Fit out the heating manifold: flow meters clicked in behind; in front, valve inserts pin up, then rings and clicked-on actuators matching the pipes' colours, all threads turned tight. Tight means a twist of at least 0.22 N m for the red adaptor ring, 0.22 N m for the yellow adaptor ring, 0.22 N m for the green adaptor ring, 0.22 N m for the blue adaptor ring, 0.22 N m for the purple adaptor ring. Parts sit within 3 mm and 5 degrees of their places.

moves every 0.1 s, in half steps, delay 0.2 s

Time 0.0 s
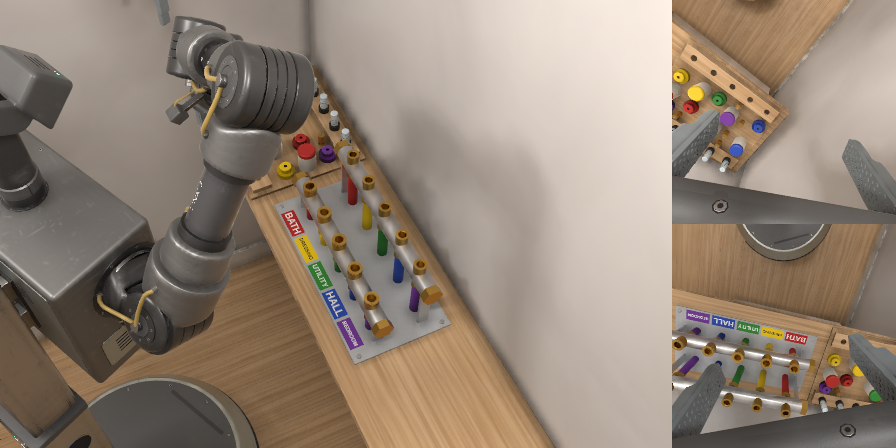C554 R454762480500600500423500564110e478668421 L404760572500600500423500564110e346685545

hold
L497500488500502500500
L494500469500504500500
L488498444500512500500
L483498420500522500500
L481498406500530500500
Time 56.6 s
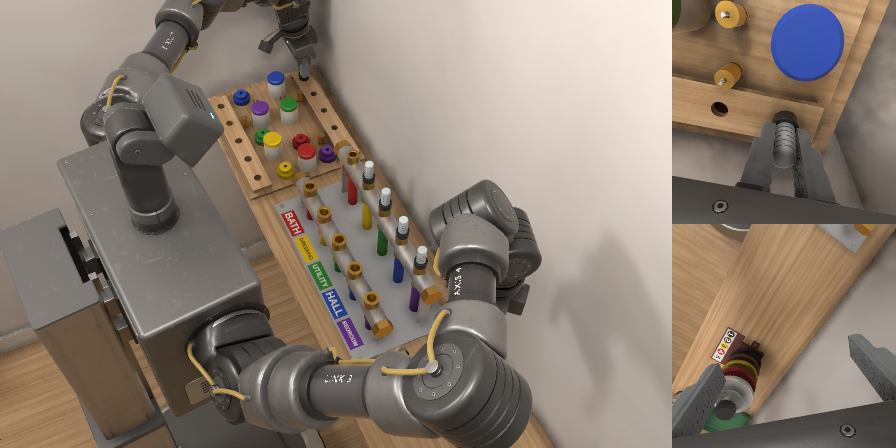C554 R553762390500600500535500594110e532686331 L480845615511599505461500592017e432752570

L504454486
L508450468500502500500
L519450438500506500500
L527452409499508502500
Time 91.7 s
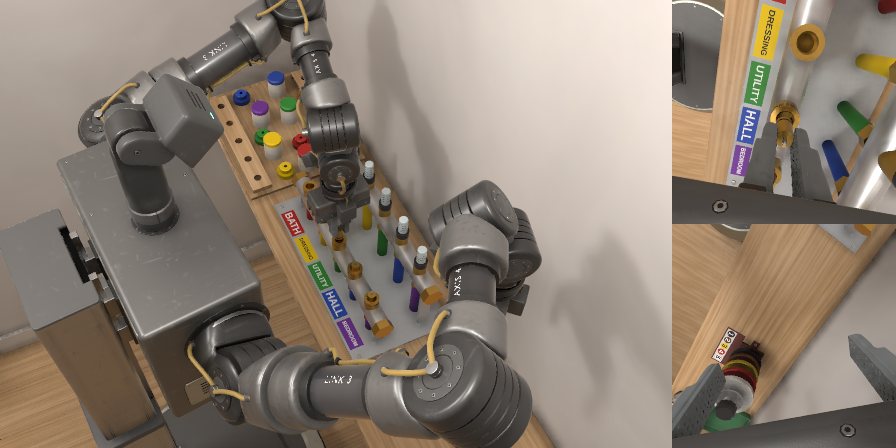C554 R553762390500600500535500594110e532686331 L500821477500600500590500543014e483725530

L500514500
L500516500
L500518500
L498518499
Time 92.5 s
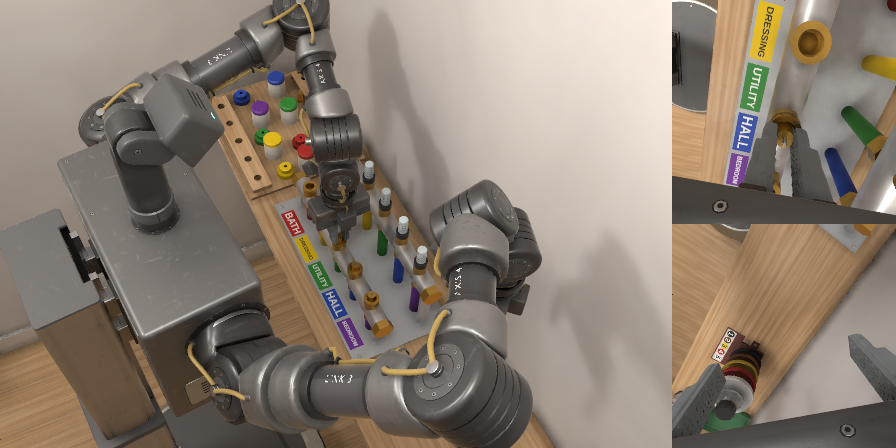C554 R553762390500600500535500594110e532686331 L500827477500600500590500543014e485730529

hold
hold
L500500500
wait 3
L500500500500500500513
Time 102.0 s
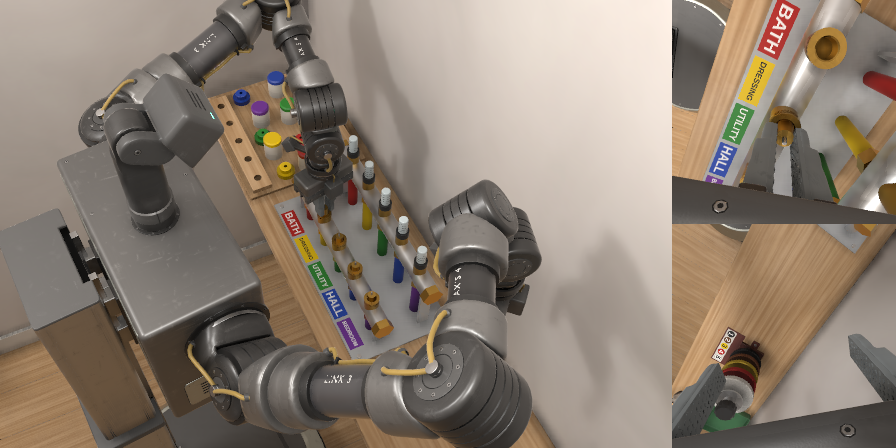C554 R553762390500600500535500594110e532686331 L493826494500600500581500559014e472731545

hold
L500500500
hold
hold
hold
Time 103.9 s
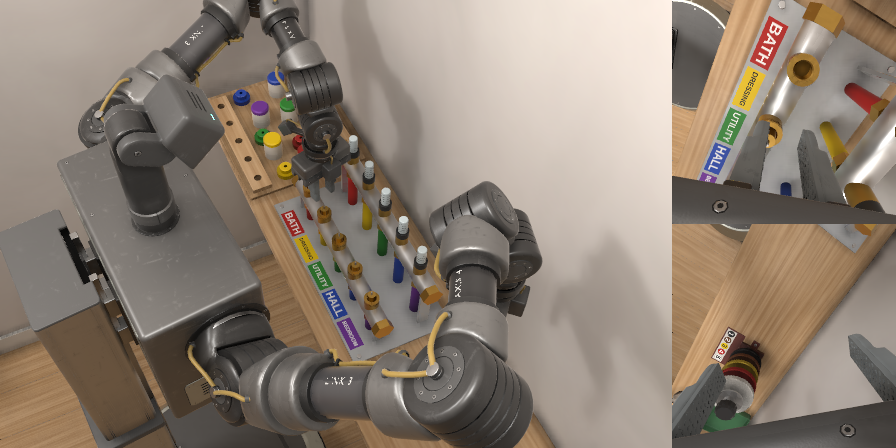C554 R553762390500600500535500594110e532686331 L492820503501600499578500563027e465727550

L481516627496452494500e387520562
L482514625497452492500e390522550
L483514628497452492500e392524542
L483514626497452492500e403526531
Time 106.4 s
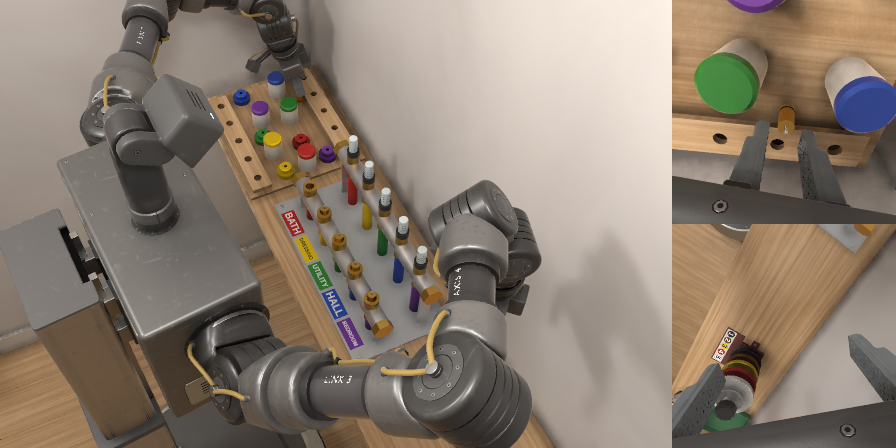C554 R553762390500600500535500594110e532686331 L477845599520598506473500596027e412750574

hold
L501500498
L501500498500500500480
hold
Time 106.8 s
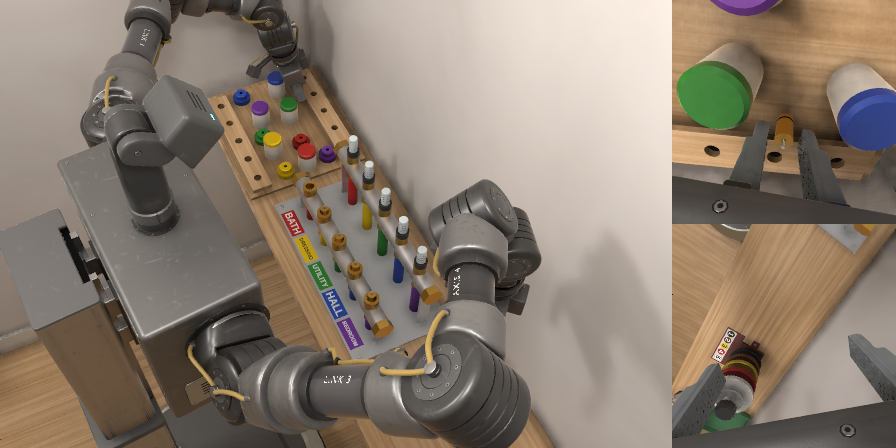C554 R553762390500600500535500594110e532686331 L477848599520598506473500596027e413751574

hold
hold
hold
hold
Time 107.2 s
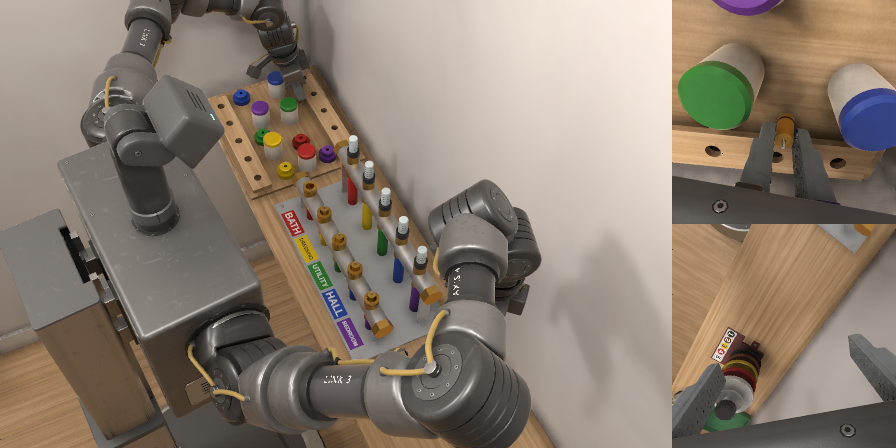C554 R553762390500600500535500594110e532686331 L478848599520598506473500596017e413751574

hold
hold
L500484500
L500466500
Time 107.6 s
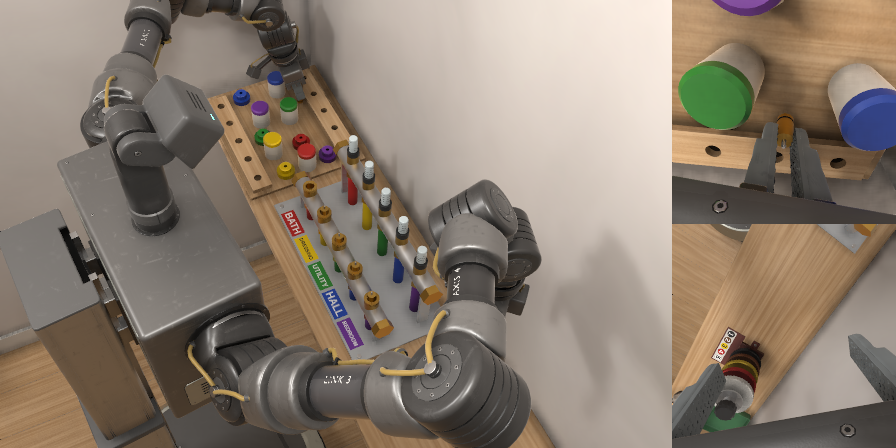C554 R553762390500600500535500594110e532686331 L477848599520598506473500596013e413751574

L501448494
L502434481500502500500
L502428451500510500500
L506430417499518502500
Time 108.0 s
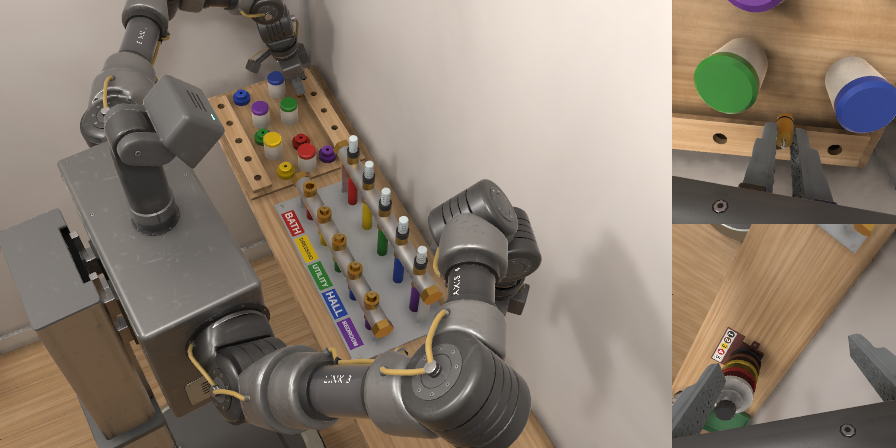C554 R553762391500600500535500594110e532686331 L478844599520598506473500596014e411748574

L509446392499522502500e487472499
L511462378500524500500e496476498
L512474370498526499500e510482498
L511478367497528501500e523482497
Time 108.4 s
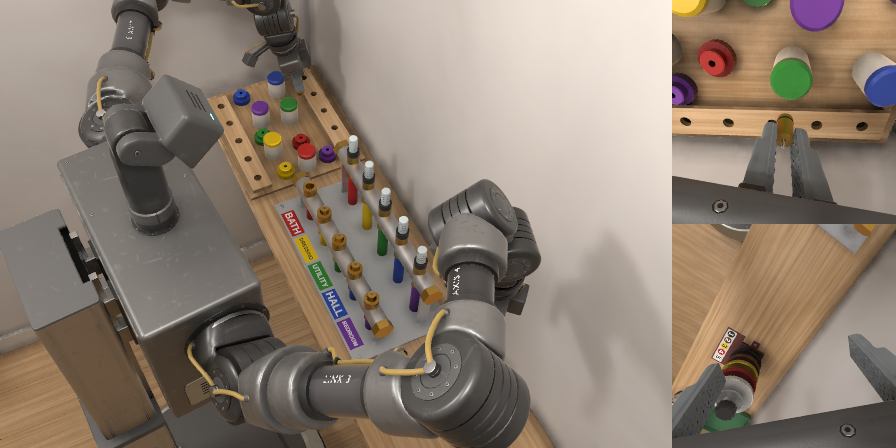C554 R553762390500600500535500594110e532686331 L479828584520598504483500599014e407742573

L510478369497528501500
L510478369499526502500
L511478367498526499500
L513476368498528499500e572470486
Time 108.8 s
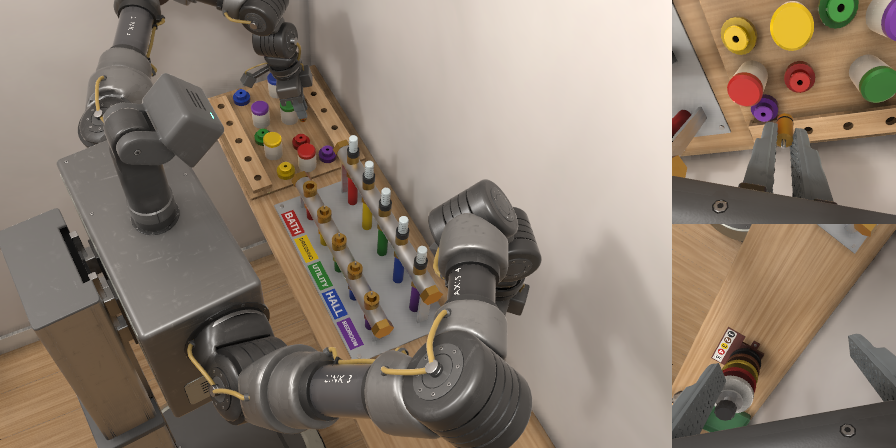C554 R553762390500600500535500594110e532686331 L481823557521598500502500600014e411738573

L512478370497526501500
L510480375499522502500
L507490391499516502500
L506500417497510501500
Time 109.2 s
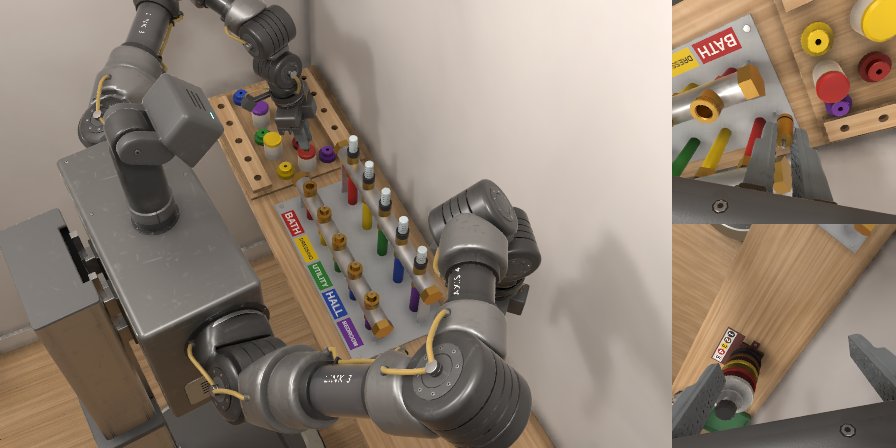C554 R553762390500600500535500594110e532686331 L484818530521598496521500598014e425733570

L505514450
L501522478
L500518496
hold
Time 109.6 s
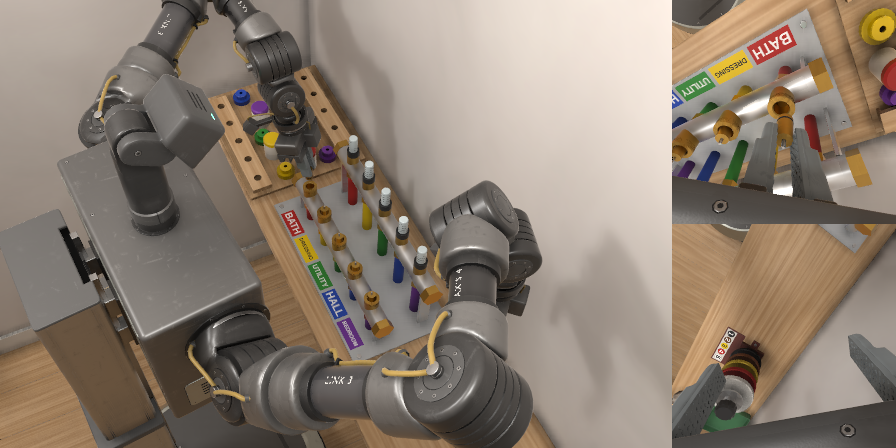C554 R553762390500600500535500594110e532686331 L485817513520598494528500596014e441730565

hold
hold
L501502498
L501506498503500499500
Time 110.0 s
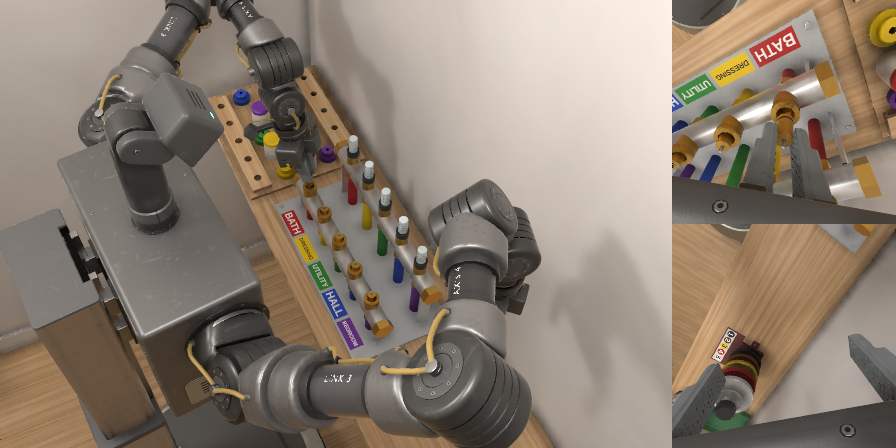C554 R553762391500600500535500594110e532686331 L485820512520598493528501596014e442732565

L500510500
L498512499
L498514499
L500516500
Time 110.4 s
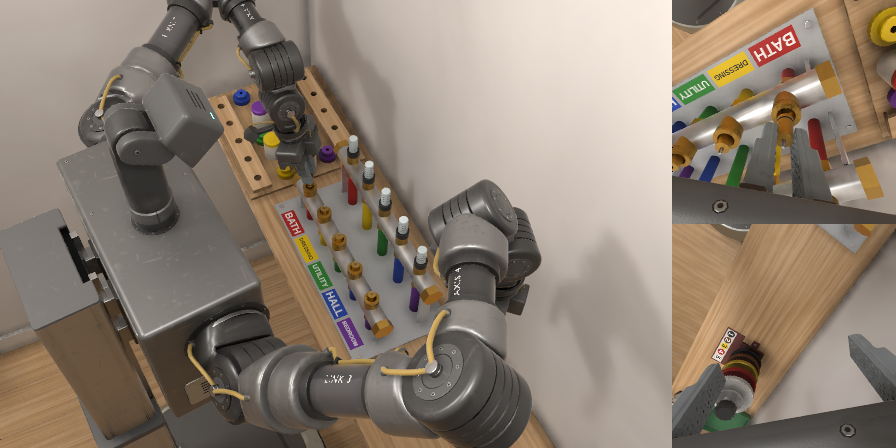C554 R553762390500600500535500594110e532686331 L485821511520598495528499596014e443733565

L500516500
L500516500
L500514500
L500512500
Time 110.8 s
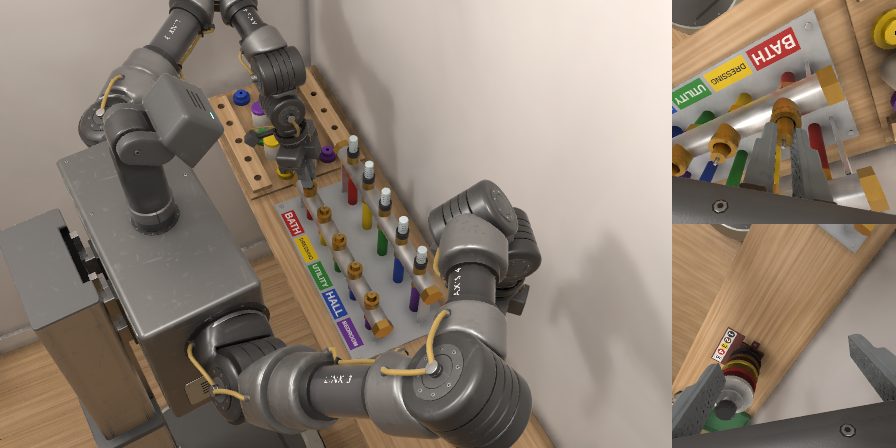C554 R553762390500600500535500594110e532686331 L485824511520598495529499596014e444736565

L500508500
hold
hold
hold
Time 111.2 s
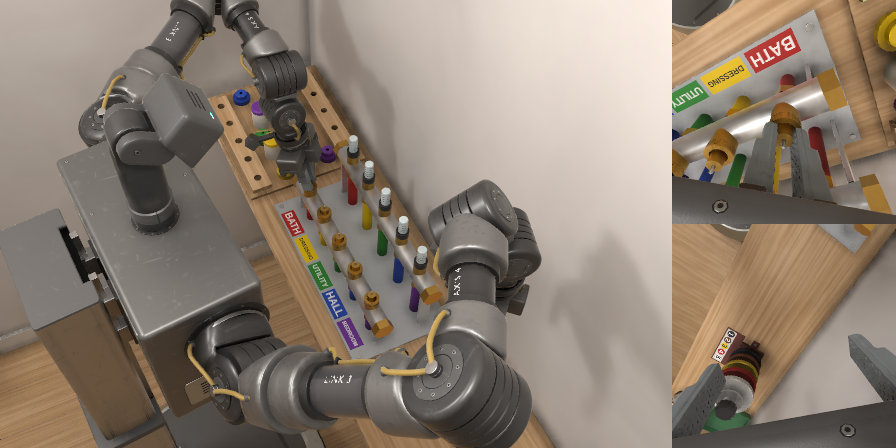C554 R553762390500600500535500594110e532686331 L485827511520598495528499596014e444738565

L500500500
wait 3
L500500500500500500513
hold
hold
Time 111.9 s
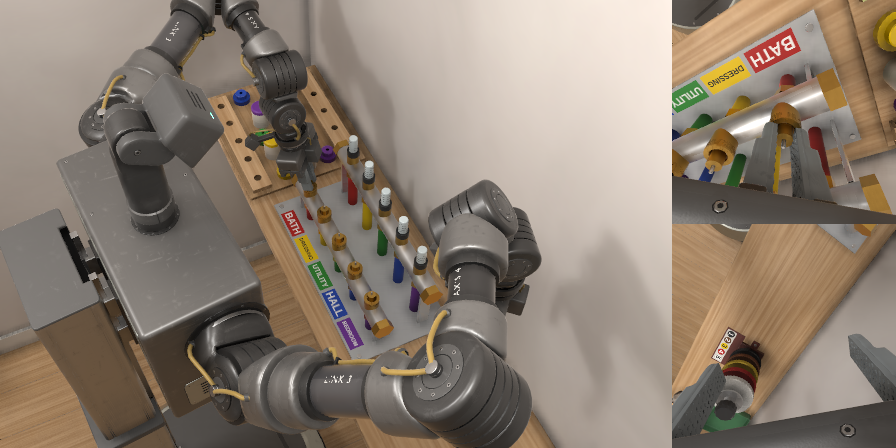C554 R553762390500600500535500594110e532686331 L485827511520598495528499596014e444738565

hold
L500500500
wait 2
L500488500
L498474499
L497464503
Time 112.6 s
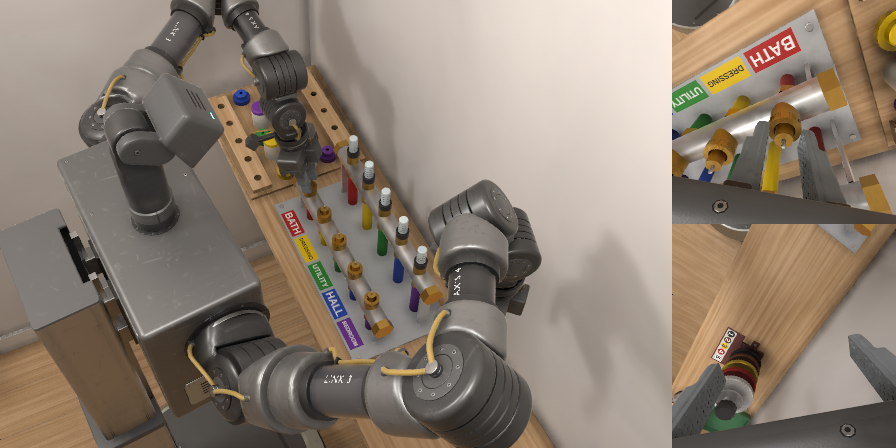C554 R553762390500600500535500594110e532686331 L485827511520598495528500596027e444738565

L494466508499498502500
L485484524499492502500
L478506545500484504525
L481524572500470509500
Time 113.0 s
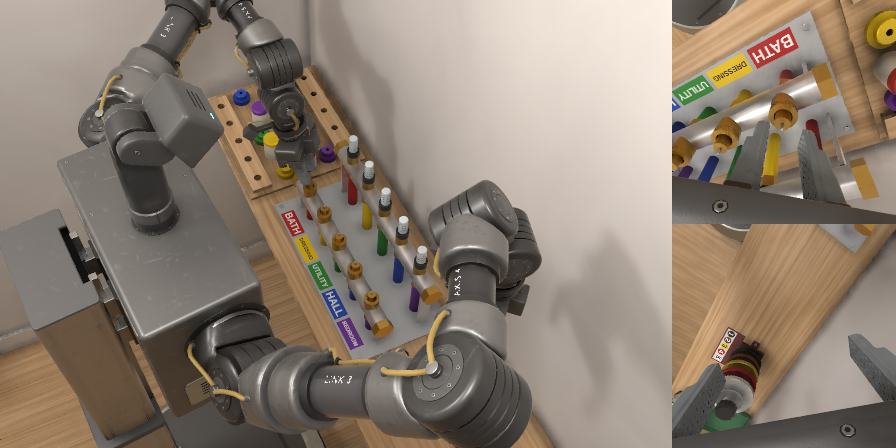C554 R553762390500600500535500594110e532686331 L485820513520598494527500596027e442733565

L491532594501458513500
L510532605502452516500e476514509
L531530608502448516500e499508502
L547526602500448515500e522508495
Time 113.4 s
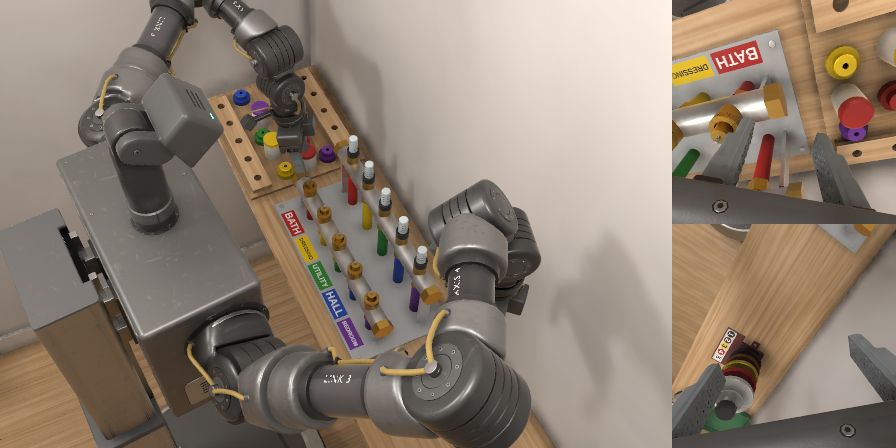C554 R553762390500600500535500594110e532686331 L481825529513599498504501600052e432736569

L552524591499452513500
L545530570498462510500
L533538550499472508500
L519538526500484504500
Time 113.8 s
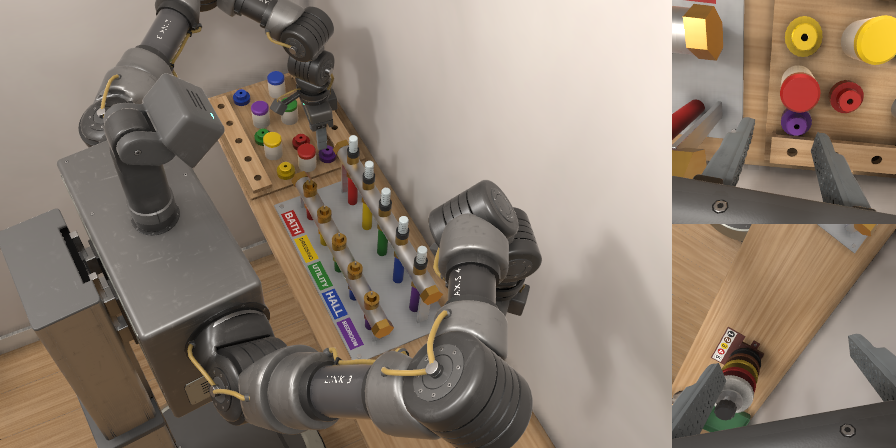C554 R553762390500600500535500594110e532686331 L489830547504600500472501596052e435738569

L509532509
L502520501
hold
L500500500
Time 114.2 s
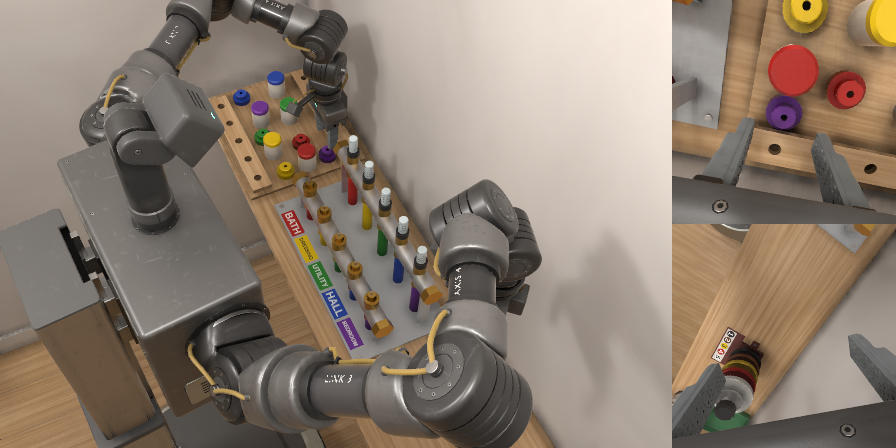C554 R553762390500600500535500594110e532686331 L494838554500600500459500591052e440743567

hold
L500502500
L500516500500498500500
L502534501
L502546501
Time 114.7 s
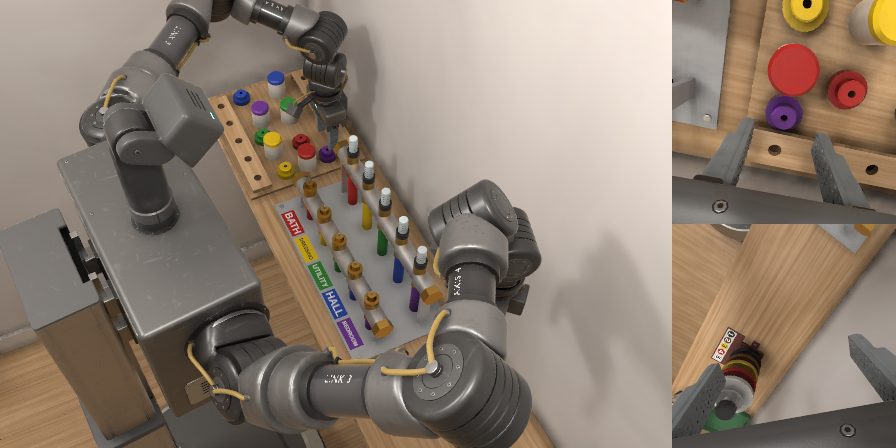C554 R553762390500600500535500594110e532686331 L494838554500600500459500591052e440744567

L500552500e511526496
L500550500
L500542500
L500524500
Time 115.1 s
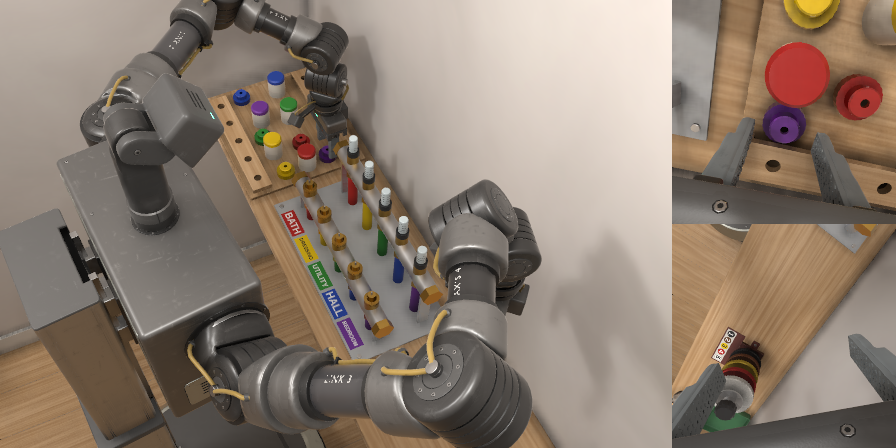C554 R553762390500600500535500594110e532686331 L494847554499600500459500591052e442749567

L500508500
hold
L498500499501500498479
hold
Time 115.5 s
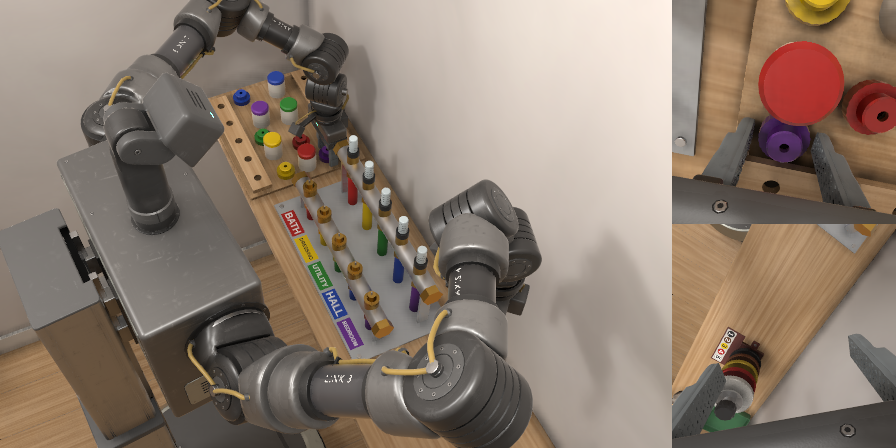C554 R553762390500600500535500594110e532686331 L494853554500600500459500591052e443752566

L500500500500500500500
hold
hold
hold
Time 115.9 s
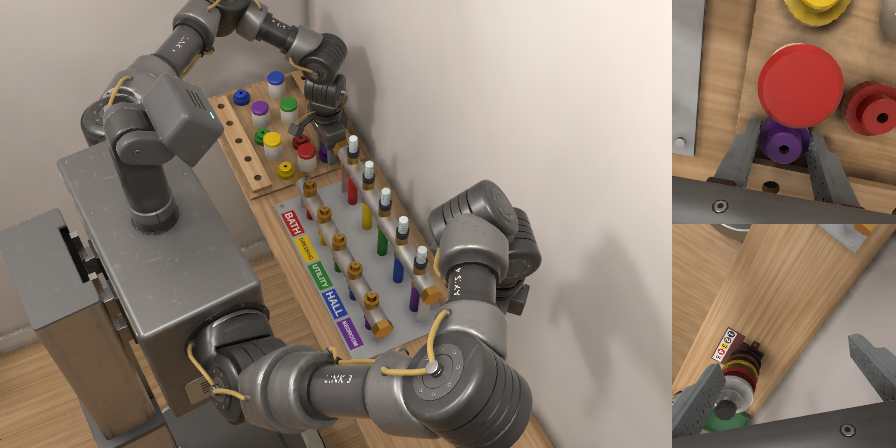C554 R553762390500600500535500594110e532686331 L494853554500600500459500591041e443752567

L500484500
L500466500
L498444499
L500428496500502500500
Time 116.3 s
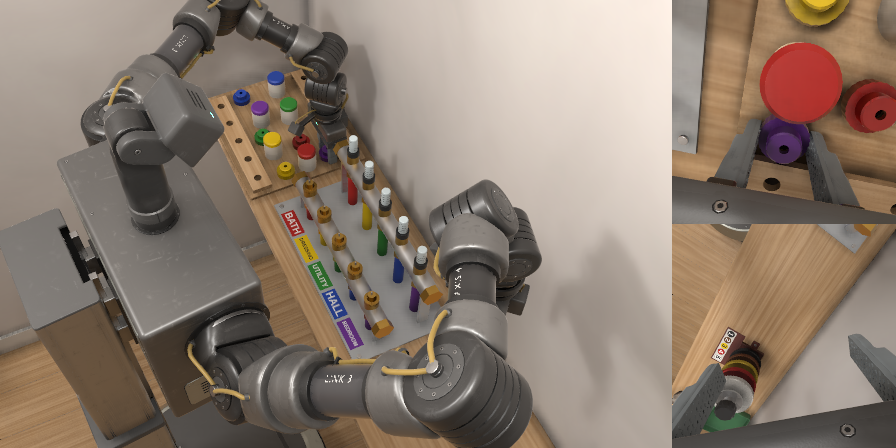C554 R553762390500600500535500594110e532686331 L494851554500600500459500591041e443752567

L500406491500506500500e492440499
L498388484499512502500e491424496
L497378468499516502500e494408489
L496382450500520500500e498398479
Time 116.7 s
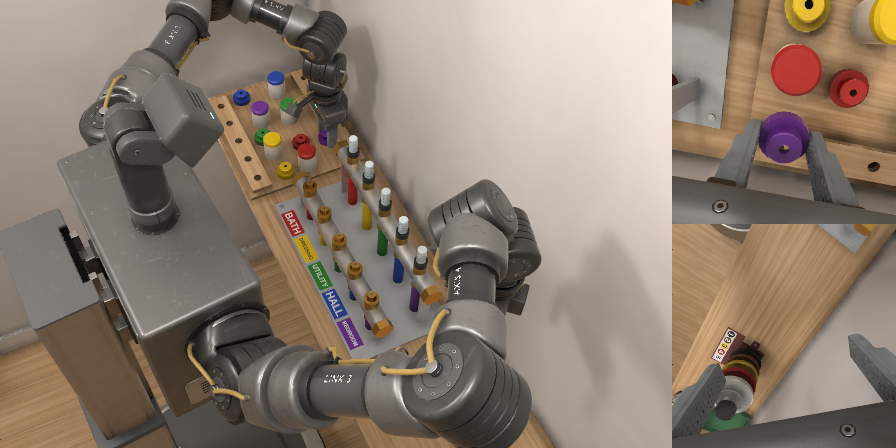C554 R553762390500600500535500594110e532686331 L494834553501600500461500592041e440743567

L494406425500522500500e508408473
L491428402499522502500
L490462384499522502500
L493490374499524502500
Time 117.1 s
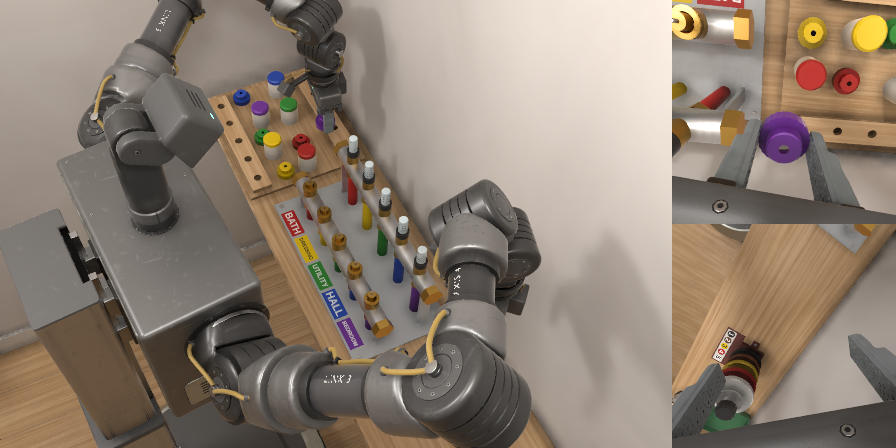C554 R553762390500600500535500594110e532686331 L494814544501600500473500596041e439724564

L499508368499524502500e577488455
L505514366497522501500e589492443
L513514368497522501500e595498435
L518512370498522499500e596498422
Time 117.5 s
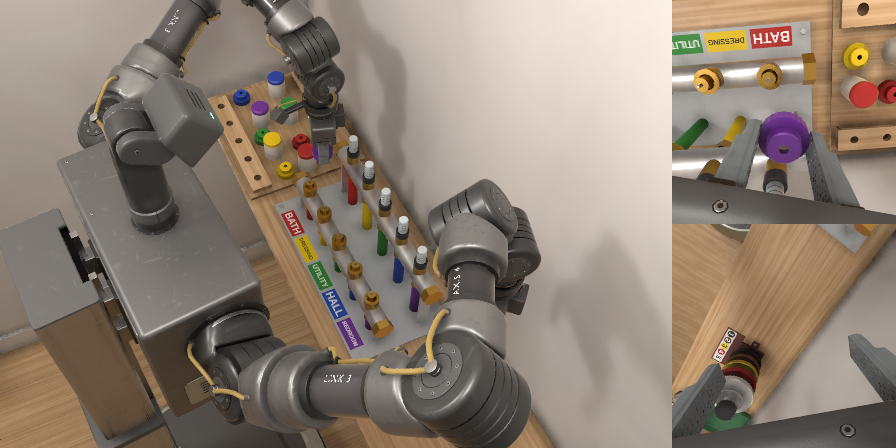C554 R553762391500600500535500594110e532686331 L492810515500600501491499600041e451718557

L525512371498524499500
L529512371498524499500
L536512374500522500500
L541512378500522500500
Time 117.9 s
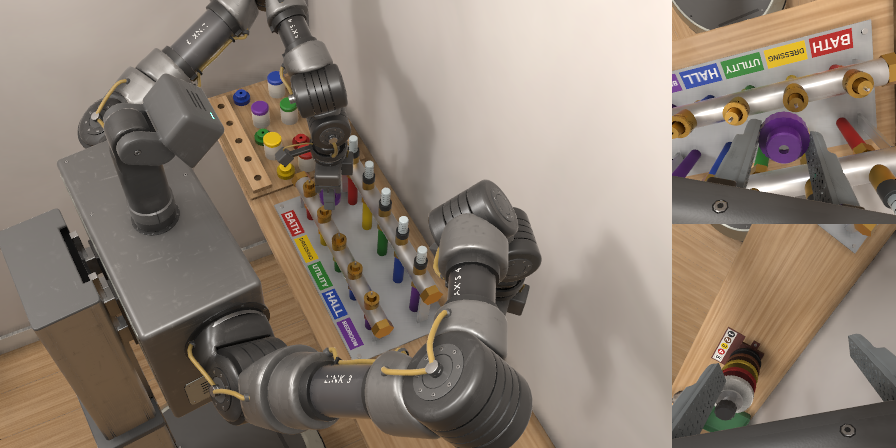C554 R553762390500600500535500594110e532686331 L497813488500600500508500600041e471717541

L546512378498522499500e567512390
L548512381498520499500e555508386
L550512389500516500500e548520392
L547514400500512500500
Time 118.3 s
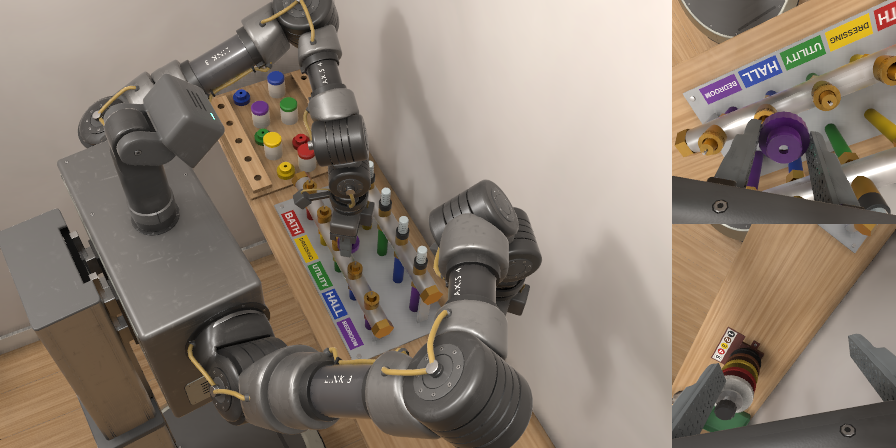C554 R553762390500600500535500594110e532686331 L506815462500600500524500597041e488719518

L537524427
L523534458499502497500
L511538485
L503534499
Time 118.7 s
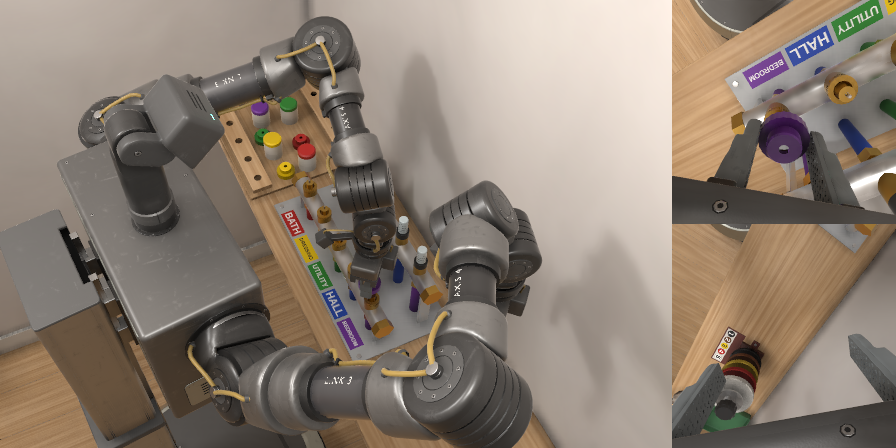C554 R553762390500600500535500594110e532686331 L515819444499600501530500595041e496724498

L499522502
hold
hold
hold
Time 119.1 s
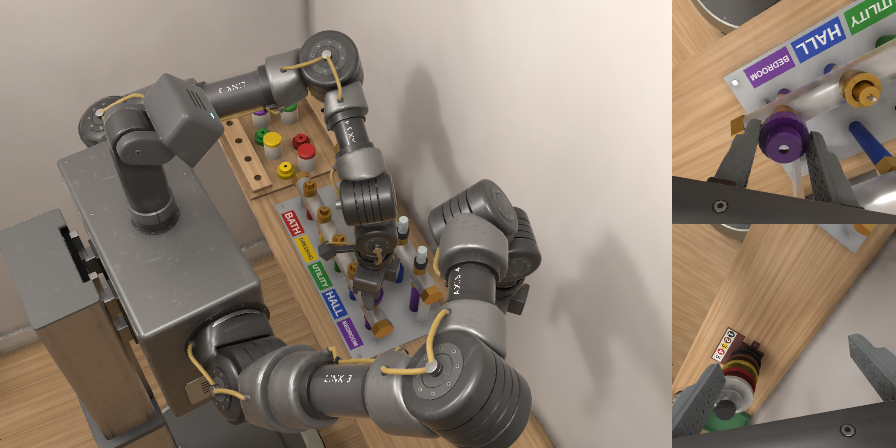C554 R553762391500600500535500594110e532686331 L516825443500600500531500595041e498730495

hold
hold
L499500502
L499500502
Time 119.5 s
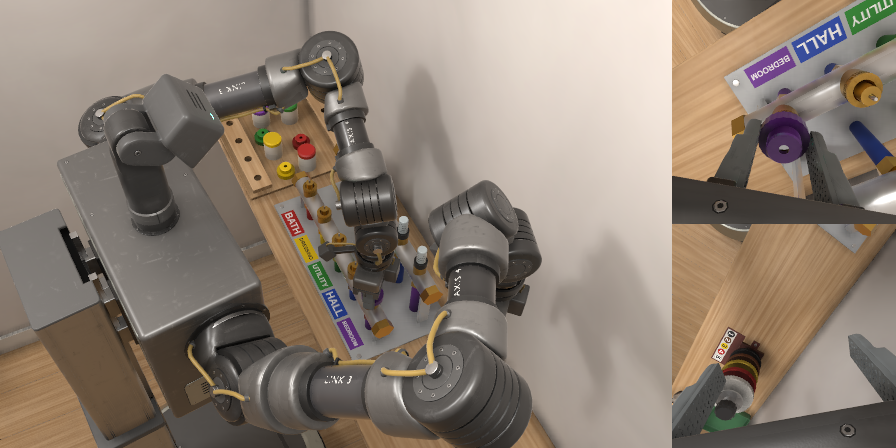C554 R553762390500600500535500594110e532686331 L516825443500600500531500595041e498730495

hold
hold
L498502504
L498504504
L499508502
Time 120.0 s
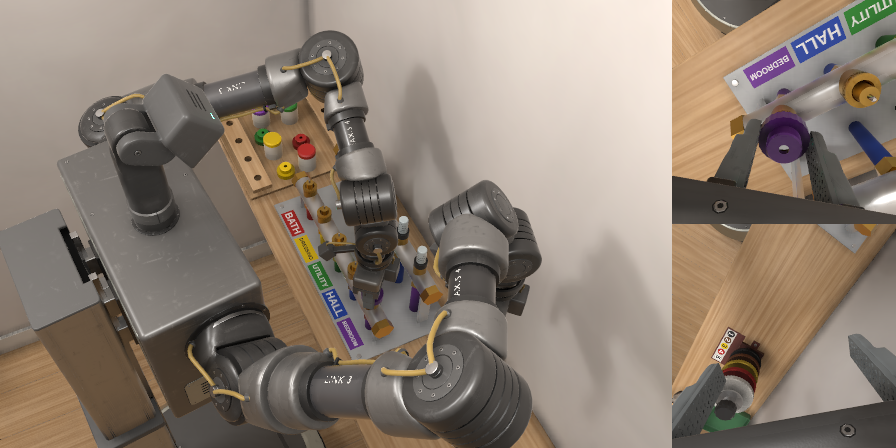C554 R553762390500600500535500594110e532686331 L516825443500600500531500595041e498730496

L499510502
L500512500
L500512500
hold
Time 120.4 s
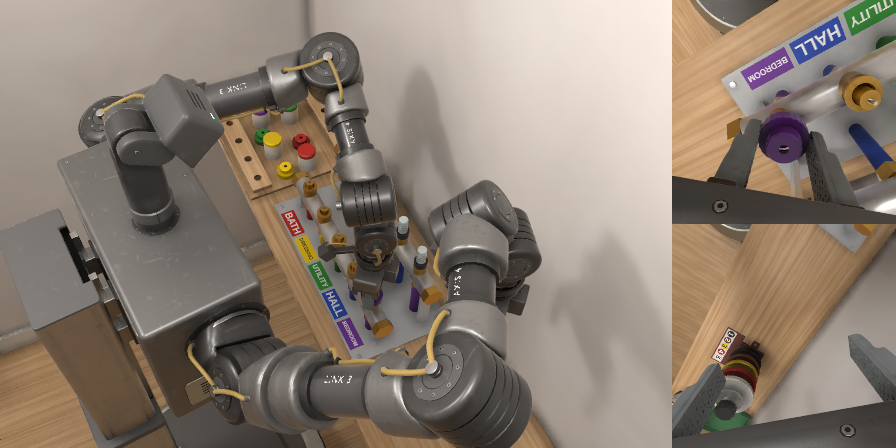C554 R553762390500600500535500594110e532686331 L515827443500600500531500595041e498731496

hold
hold
L501498503
L501488503
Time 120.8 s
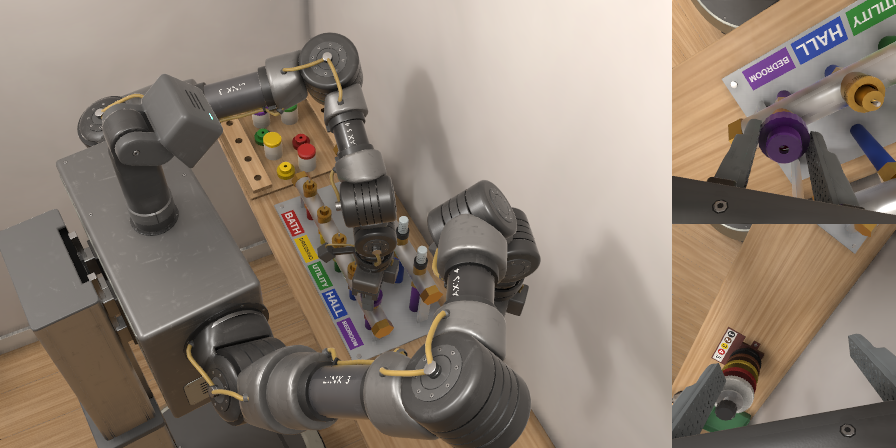C554 R553762390500600500535500594110e532686331 L515827443500600500531500595041e498731496

L500486500
hold
hold
hold
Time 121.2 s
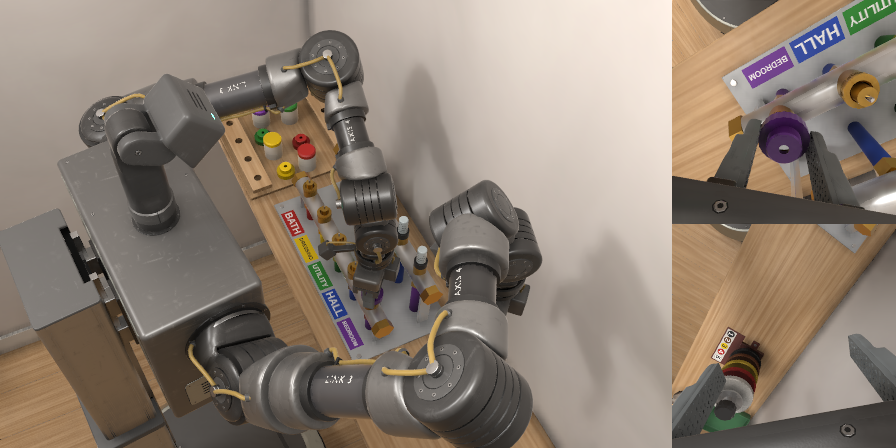C554 R553762390500600500535500594110e532686331 L516825443500600500531500595041e498730496

L499502502499502502500
L500506500
L500510500
L500510500
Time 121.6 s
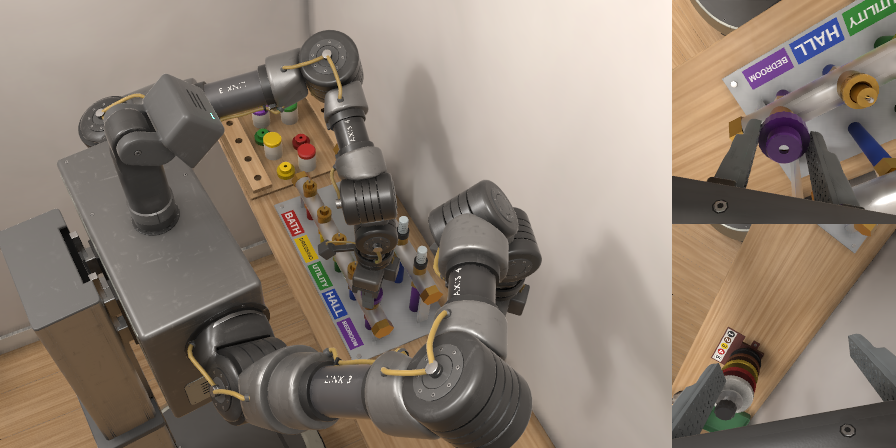C554 R553762390500600500535500594110e532686331 L515826443500600500531500595041e498730496

L500510500
L500512500
hold
hold
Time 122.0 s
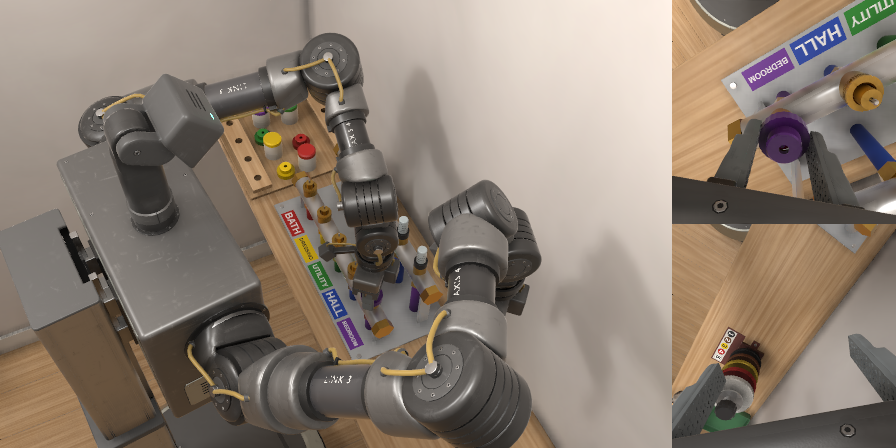C554 R553762390500600500535500594110e532686331 L515827443500600500531501595041e498731496

hold
L499498502
L499488502
L500486500
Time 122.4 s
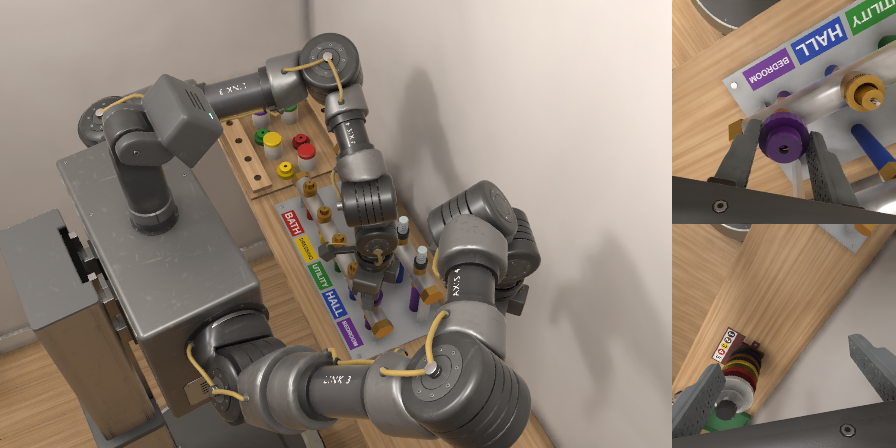C554 R553762390500600500535500594110e532686331 L515827443500600499531501595041e498732496

hold
hold
hold
L501504503
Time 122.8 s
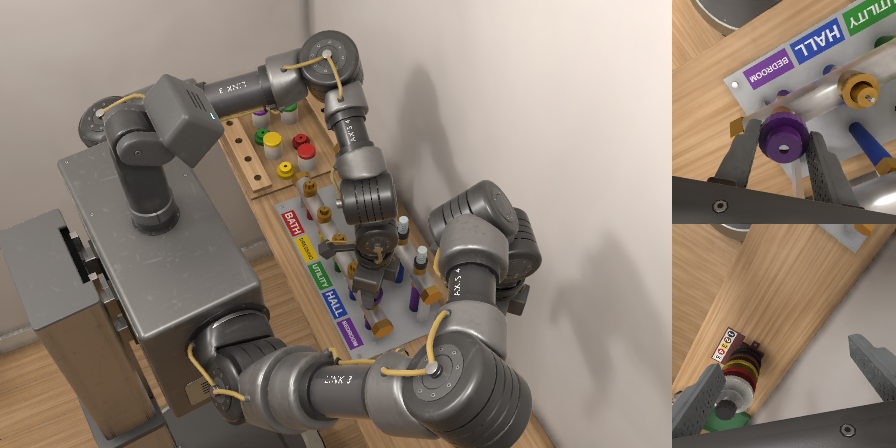C554 R553762390500600500535500594110e532686331 L515825443500600500531500595041e498730496

L503506503
L502508501
L500510500
L498512499
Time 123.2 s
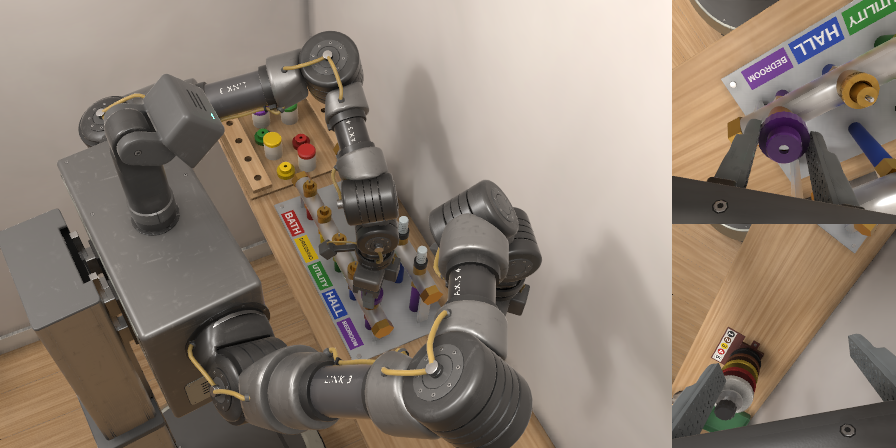C554 R553762390500600500535500594110e532686331 L516826444500600500531500595041e498731496

L500512500
L500512500
hold
hold
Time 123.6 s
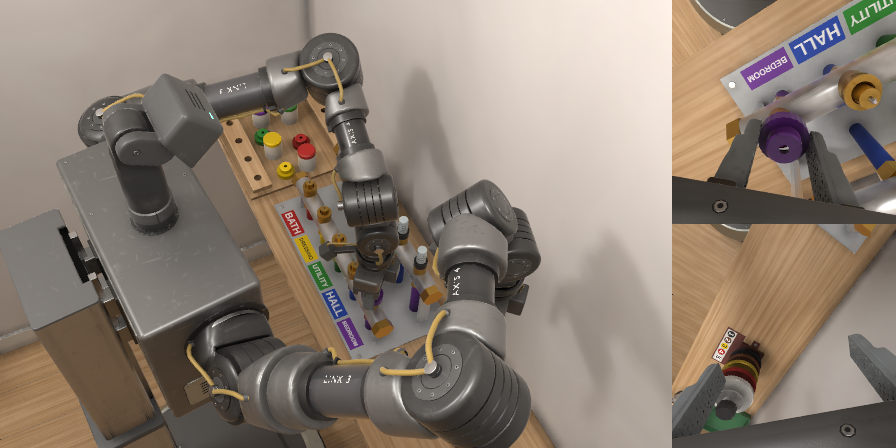C554 R553762390500600500535500594110e532686331 L516827444500600500531500595041e498732496

L500500500e499492497
L500490500
L498486499
hold
hold
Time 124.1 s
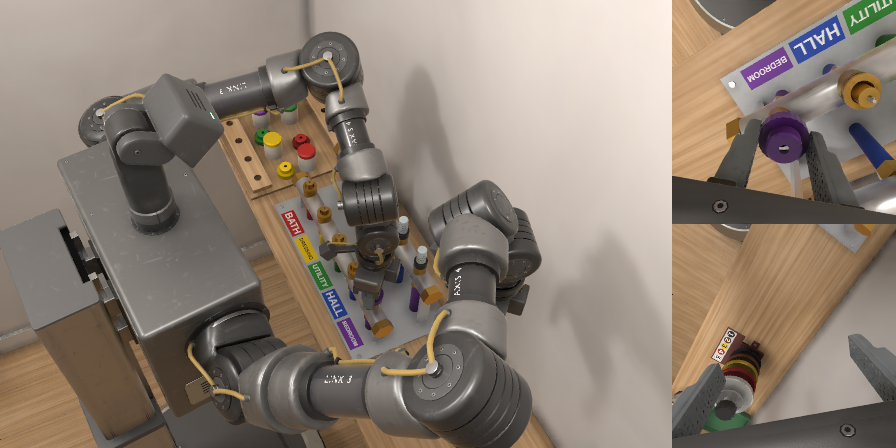C554 R553762390500600500535500594110e532686331 L516827444500600500531500595041e498730496

hold
L500504500
L498506499500498500500
L498508499
